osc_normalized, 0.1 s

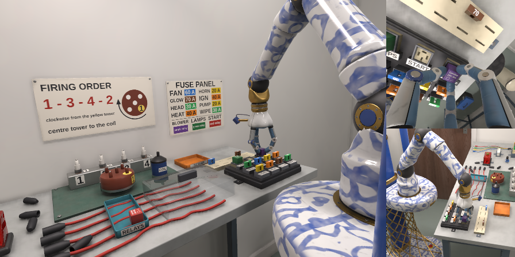R 519 -27 65, 2 -4 -100, 34 -94 5, 23, tips 0 -17 144, 18 11 146, -18 11 146. Base. Camera -212 417 304, 96 -24 -17, -25 -97 -6

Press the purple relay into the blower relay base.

[-0.005, 0.001, -0.017, 0.001, 0.008, -0.001, 0.88, 0.000, 0.000, 0.000, 0.000, 0.000, 0.000, 0.000, 0.000, 0.000, 0.000, 0.000, 0.000]
